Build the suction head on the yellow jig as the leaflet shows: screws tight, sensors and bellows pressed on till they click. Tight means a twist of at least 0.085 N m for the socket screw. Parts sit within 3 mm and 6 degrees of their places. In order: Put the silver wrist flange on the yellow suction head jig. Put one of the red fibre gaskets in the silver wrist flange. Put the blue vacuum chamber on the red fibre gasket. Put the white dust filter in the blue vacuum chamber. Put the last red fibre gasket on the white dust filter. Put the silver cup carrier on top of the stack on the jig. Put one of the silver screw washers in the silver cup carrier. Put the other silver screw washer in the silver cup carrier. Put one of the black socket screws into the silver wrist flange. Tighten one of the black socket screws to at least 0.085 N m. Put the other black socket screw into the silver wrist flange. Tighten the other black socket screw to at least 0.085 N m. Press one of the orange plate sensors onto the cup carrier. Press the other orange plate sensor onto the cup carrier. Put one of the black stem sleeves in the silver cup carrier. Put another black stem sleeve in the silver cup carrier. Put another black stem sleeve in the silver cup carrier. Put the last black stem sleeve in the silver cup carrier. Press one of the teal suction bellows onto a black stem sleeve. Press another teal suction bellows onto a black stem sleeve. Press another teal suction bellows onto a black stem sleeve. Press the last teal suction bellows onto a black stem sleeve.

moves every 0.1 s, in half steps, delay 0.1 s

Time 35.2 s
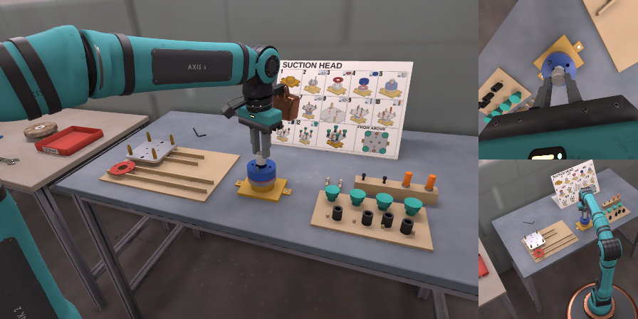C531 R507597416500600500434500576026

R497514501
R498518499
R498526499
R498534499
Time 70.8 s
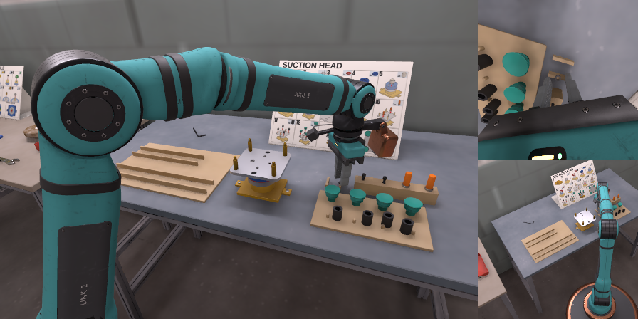C531 R560620412500600500487500599026

R498498499
hold
hold
R498498499500500500474
hold
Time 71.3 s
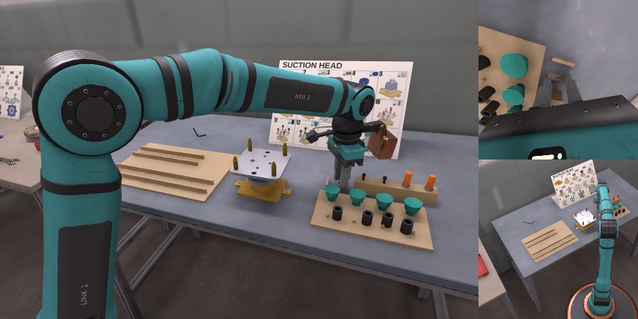C531 R560621412500600500487500599026

hold
hold
R497488501
R496468500
R481442500
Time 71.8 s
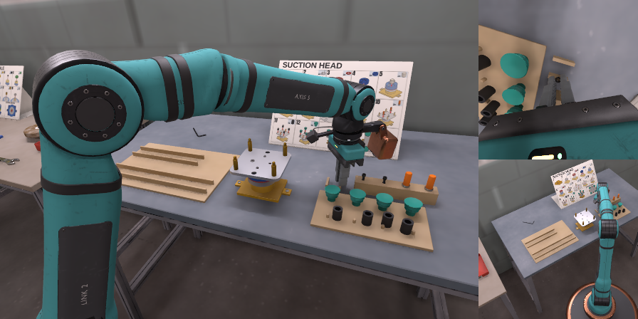C531 R560621412500600500487500599010

R458424500
R423416502
R389414505
R365420506
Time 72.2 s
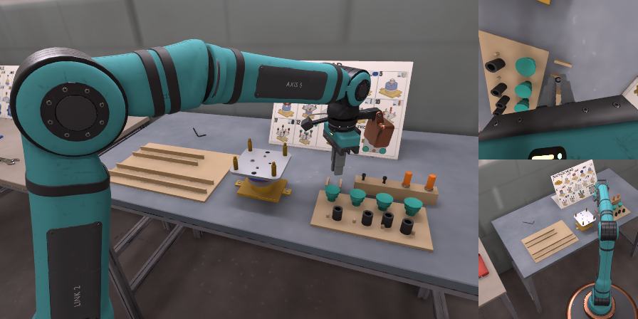C531 R555610412500600500488500599010

R351426505
R350438504
R354448504
R375466505
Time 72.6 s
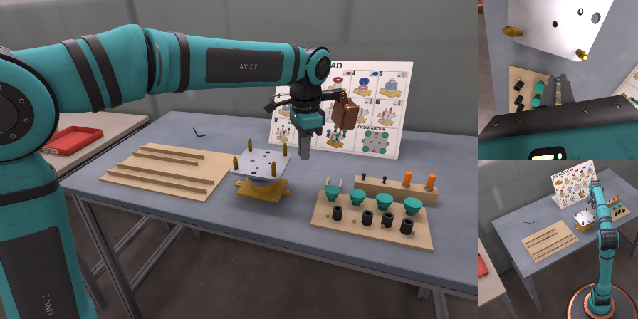C531 R531597413501600500488500599010

R405488505
R440510503
R471526501
R489526498
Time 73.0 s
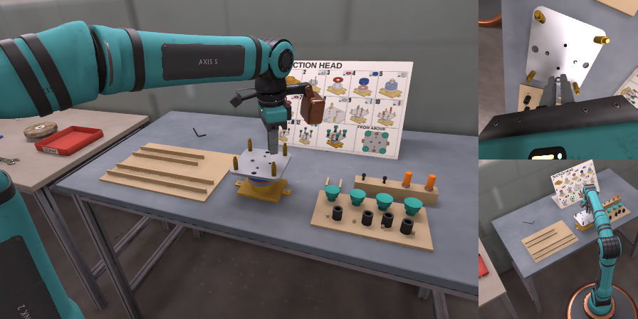C531 R514594414500600500487500599010

R497518498
R498510499
hold
hold
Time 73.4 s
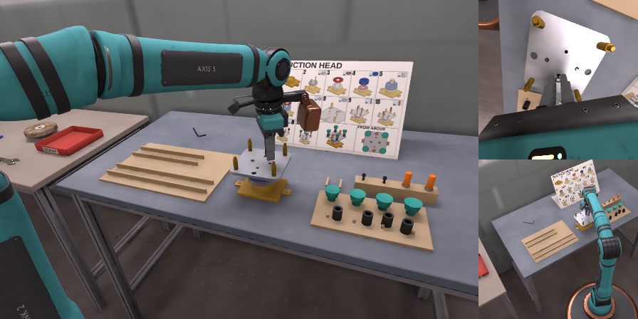C531 R512598414500600500487500599010

hold
R498498499
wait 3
R498510499
R498520499
R498524499
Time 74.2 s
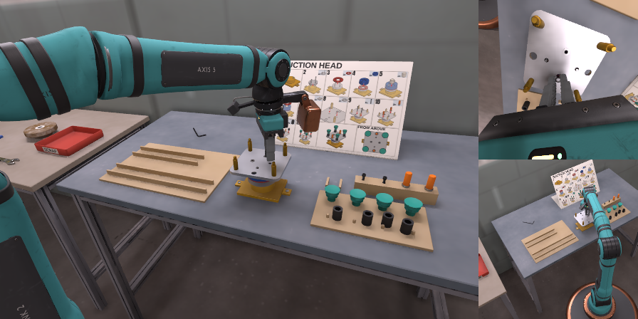C531 R512599414500600500487500599010

R498516499
hold
R498500499
hold
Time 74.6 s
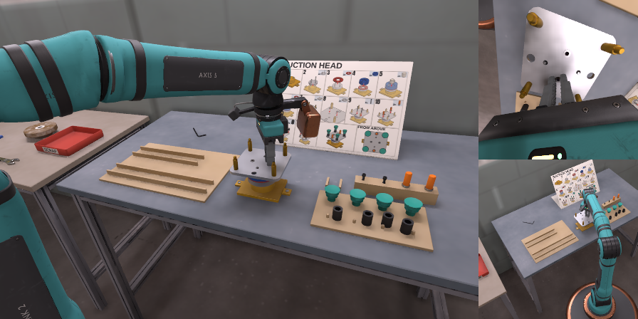C531 R512603414500600500487500599010

hold
R498498499500500500516
hold
hold
hold
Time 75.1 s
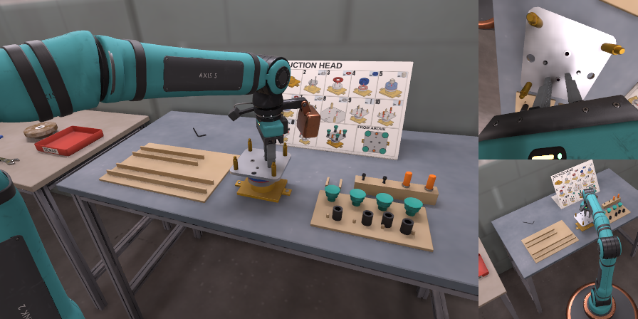C531 R512603414500600500487500599026

R498486499
R501464498500498500500
R515444498500490500500
R535436496500476500500
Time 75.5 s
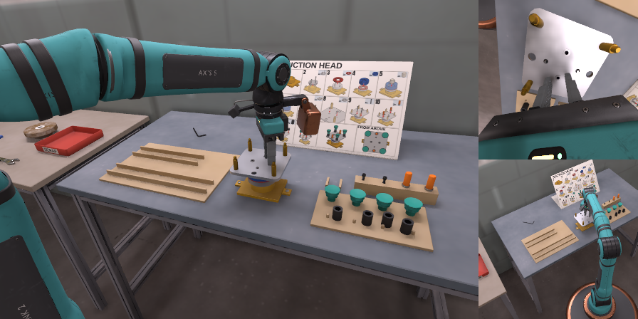C531 R513600414500600500487500599026

R568444493500456500500
R606458488500430500500
R637478483500410500500
R657496482500398500500
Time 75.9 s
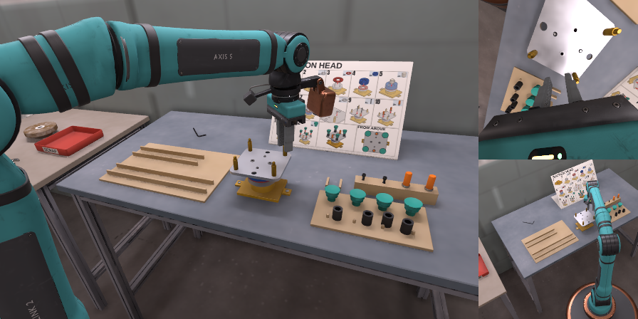C531 R525591413500600500459500591026

R662510480500394500500
R665520480501392498500
R658528480501396498500
R645534481501404498500
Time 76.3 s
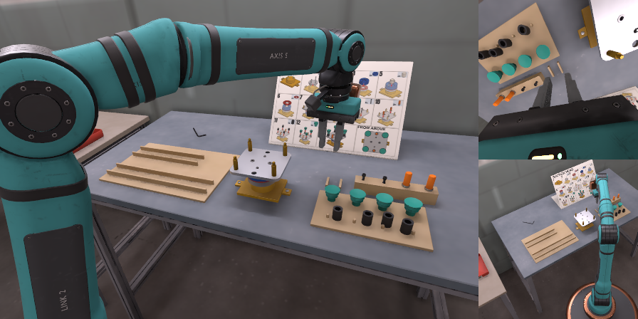C531 R553593410499600500413499550026

R614540486499422497500
R578546492499446497500
R541546495499470497500
R515542498
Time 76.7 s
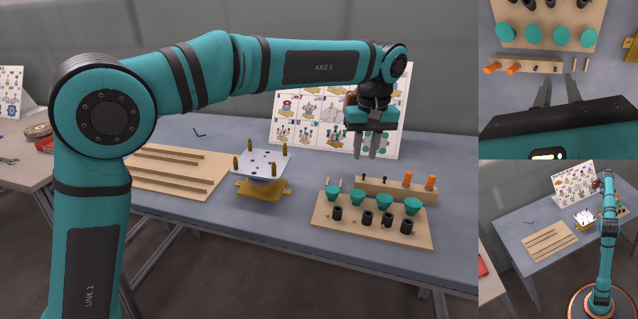C531 R572600408500600500400500508026

R503532499
R497520501500500500500
R496510500
R497504501
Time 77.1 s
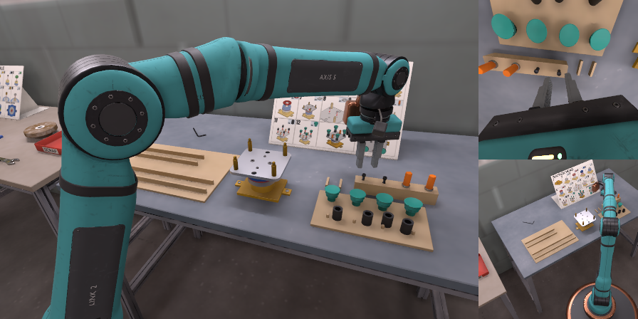C531 R574606407500600500400500505026

hold
R497498501
hold
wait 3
R496514500
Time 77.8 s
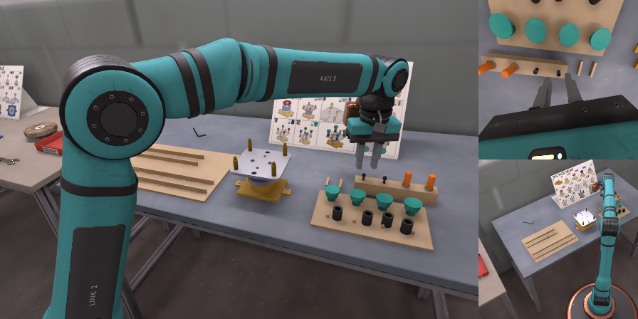C531 R574606408500600500400500505026

R496530500
R496538500
R497532501
R497518501
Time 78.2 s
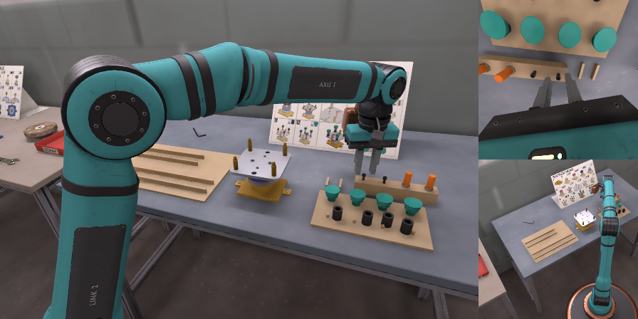C531 R573611408500600500400500505026

hold
hold
hold
R498496499500500500474
hold
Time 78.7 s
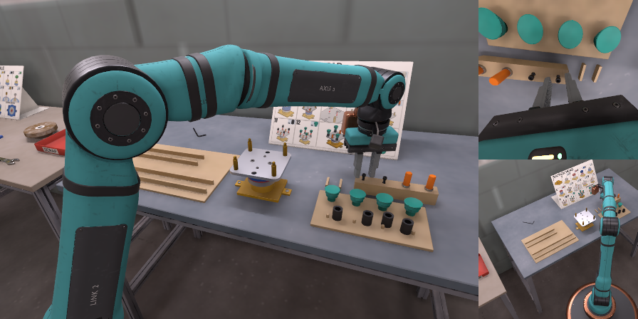C531 R573613408500600500400500505026

hold
hold
R496494500
R496476500
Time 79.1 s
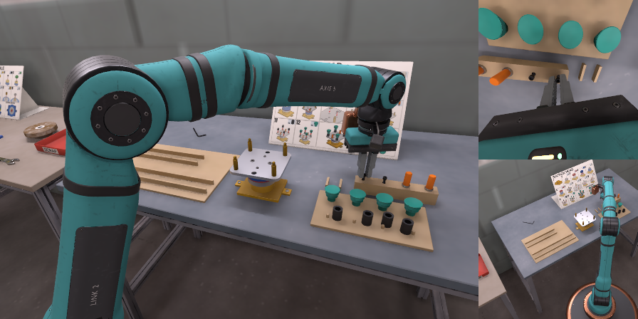C531 R574613408500600500400500505009

R496452500
R498428499
R496418500500498500500
R485420502500488500500
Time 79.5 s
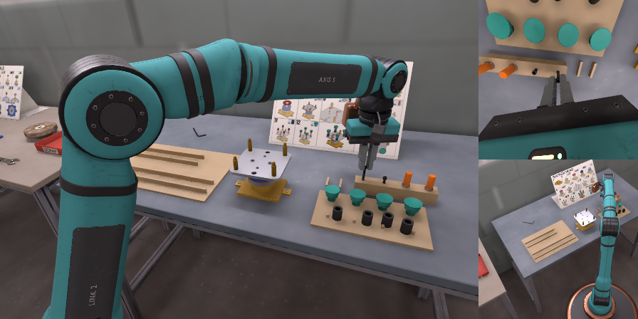C531 R573606408500600500400500505009

R462426505500470500500
R424432512500438500500
R389436516500406500500
R361444520500382500500
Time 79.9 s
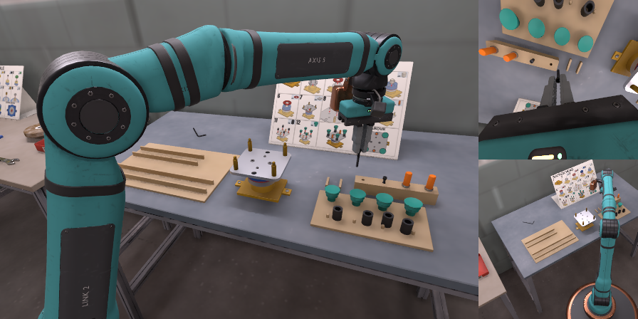C531 R568595409500600500401500489009

R348450522500372500500
R343460523500366500500
R343466523499366502500
R340470524499364502500
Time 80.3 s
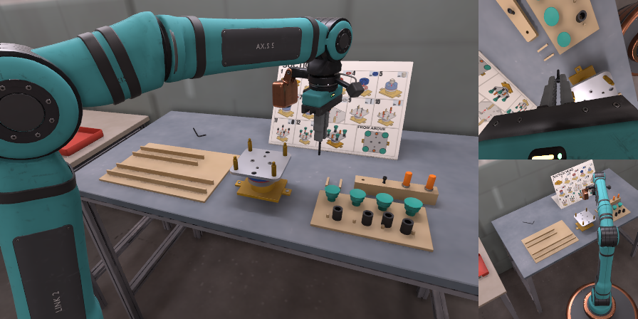C531 R544586412501600500433501426009

R343474523499366502500
R345478522501370503500
R358486521501378503500
R385498516501400503500
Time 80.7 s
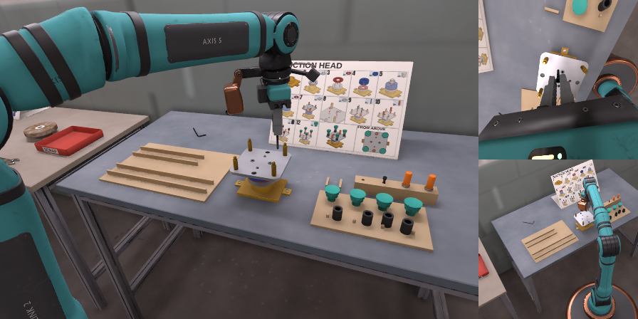C531 R515581417501600500515500401009

R415512511499428502500
R451524507499460502500
R477528502
R493524500500494500500
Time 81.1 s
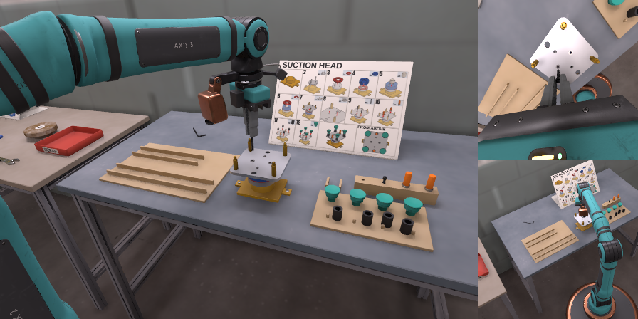C531 R501584419500600500553500415009

R498516499
R498508499
hold
hold
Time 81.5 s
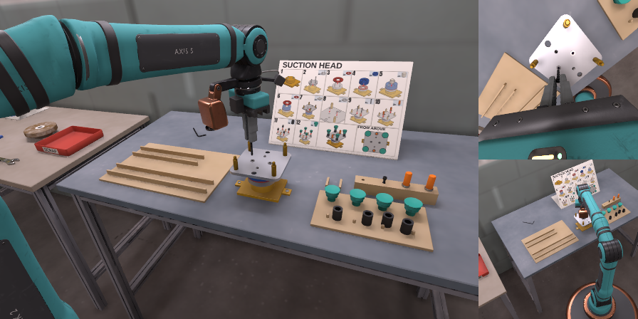C531 R501587419500600500554500416009

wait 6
R499498497
hold
hold
R501510498
R502518497
R502522497
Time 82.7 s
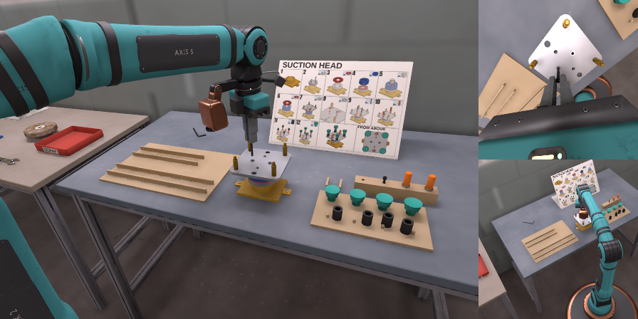C531 R501588419500600500554500416009

R499516497
R498512499
R498514499
R498524499
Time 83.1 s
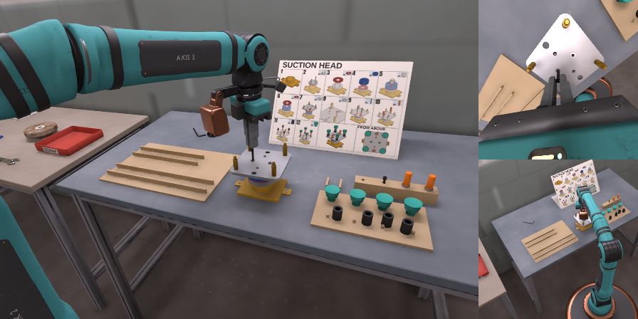C531 R501591419500600500554500416009

R498538499
R498552499
R500556500
R498550499
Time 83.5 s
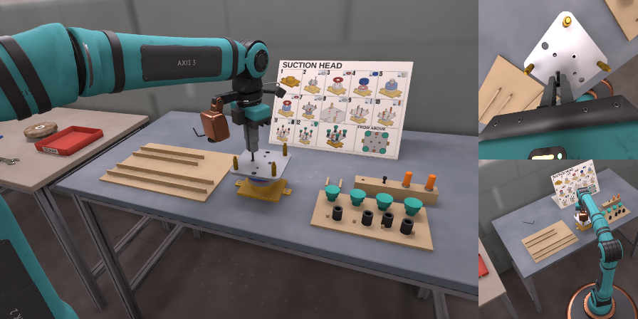C531 R501595419500600500554500416009

R498544499
R500546500
hold
hold
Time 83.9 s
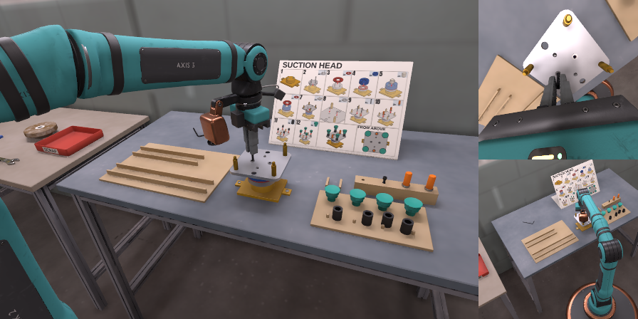C531 R501596419501600501555500416009

hold
hold
R495504497
R496494495
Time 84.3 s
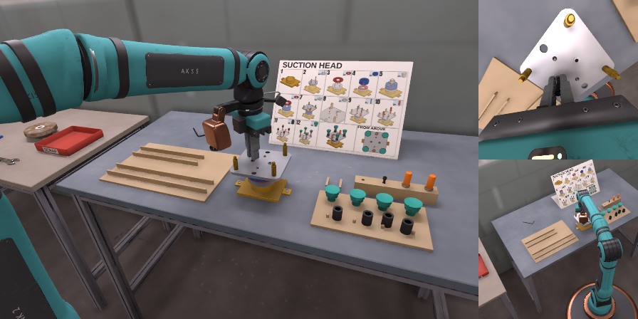C531 R501600419500600500554500416009

R498490496
R498488496
hold
hold
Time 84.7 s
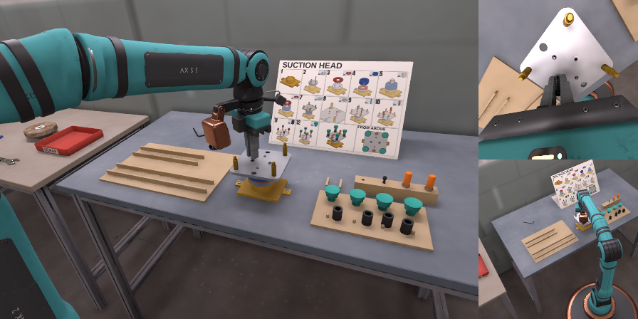C531 R501599419500600500554500416009

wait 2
R497498501
R497500501
hold
R497500501
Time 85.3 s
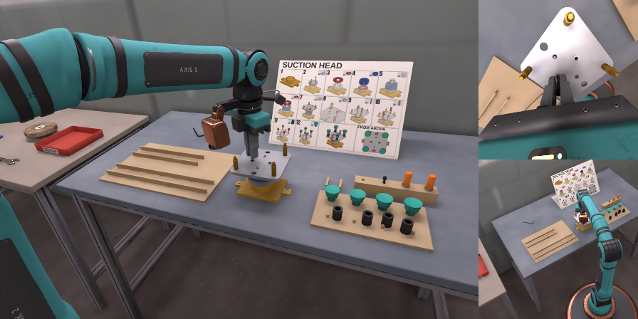C531 R501599419500600500554500416009

hold
hold
hold
R499504497
R499508497
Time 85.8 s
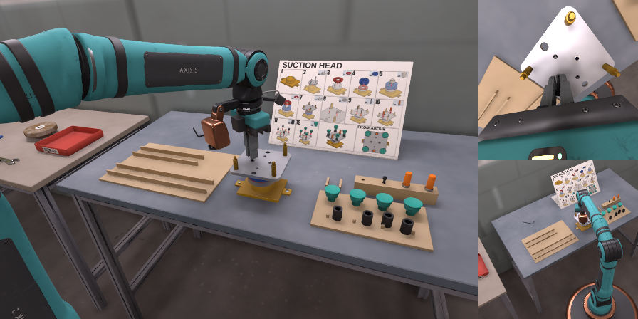C531 R501599419500600500554500416009

R499510497
R498508499
R498508499
R500508500
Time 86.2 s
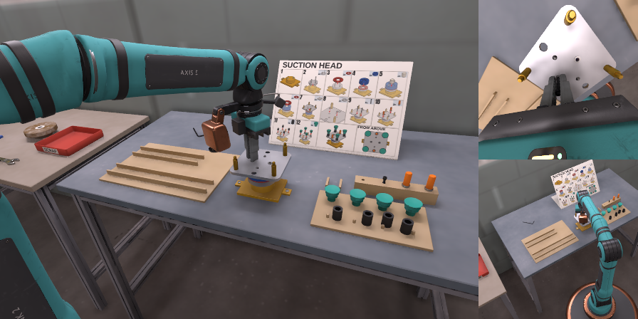C531 R501601419500600500554500416009

hold
hold
R498498499
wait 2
R498498499500500500510
R498498499500500500505
